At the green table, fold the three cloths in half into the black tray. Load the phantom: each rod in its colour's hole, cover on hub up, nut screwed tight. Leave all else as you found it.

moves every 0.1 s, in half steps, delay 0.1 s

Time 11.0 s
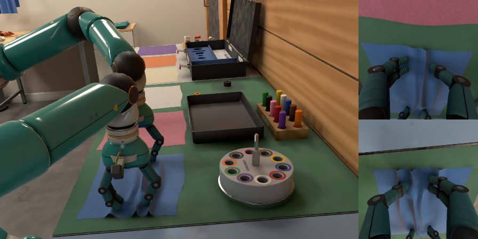C524 R469602381499600500400499499040t500471645i512528647m488528647e432546317 L467603425499600499600501500040t500531645i512473646m488473646e429526487

Rt500511498i500492498m500492498 Lt500474491i500519495m500519494
R500508500t500522494i500484496m500484496 L498508500t500472489i500520494m500521493
Rt500531487i500476492m500476492 Lt500484494i500515496m500514496
Rt500526489i500480493m500480493 Lt500497501i500506499m500505500
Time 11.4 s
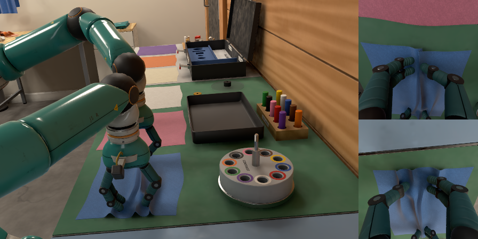C524 R469603381499600500400499499028t500478644i512523645m488522645e432547317 L467604425498600500600502500003t500508638i512488642m488489642e429526487

Rt500511497i500489498m500488497 L500504500t500503504i500501501m500500502
R500502500t500498504i500499502m500498501 Lt500506505i500498502m500498502
R500506500t500494505i500502503m500501502 L500506500t500507505i500497503m500497503
Rt500494505m500501502 Lt500506504
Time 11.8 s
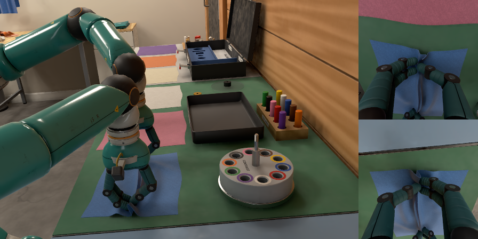C524 R469603381498600500400498499000t500496638i512509642m488509643e432547317 L467604425498600499600502500000t500508641i512491643m488491643e429526487

Rt500494504i500503502m500503502 L500508500t500506503i500496503m500496503
Rt500494504i500504503m500503503 Lt500505503
R500508498
Rt500494503i500505503m500504503 L500508500t500506503i500495503m500495503
R500508498t500491503i500509503m500508503 Lt500510503i500492503m500491503
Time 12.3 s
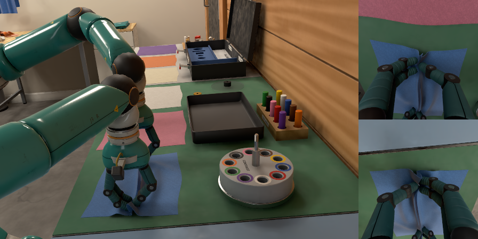C524 R469603381499600500400499499001t500491642i512509644m488509644e432547317 L467604425499600499600501500001t500510642i512491644m488491644e429526487

Rt500487503i500512503m500512503 L502508500t500513503i500488503m500488503
R500508498t500487502i500512502m500512502 L500508500t500513503i500488502m500487502
Rt500486503i500513502m500513502 Lt500513503i500487502m500487502
Rt500487503i500512502m500512502 L498508502t500512503i500488502m500487502
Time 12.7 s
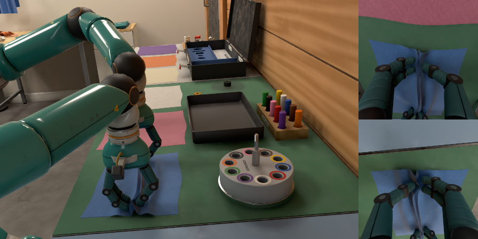C524 R469603381499600500400499499016t500483643i512516645m488516645e432547317 L467604425499600499600501500015t500517643i512484645m488484645e429526487

R500508498t500488503i500511502m500511502 Lt500512503i500489502m500488502
R500508498t500491503i500508502m500508502 L502508500t500508503i500492502m500492502
R500508498t500499501i500500501m500500501 L502508500t500501501i500500501m500500501
Rt500508499i500493499m500492499 Lt500492498i500507499m500508499
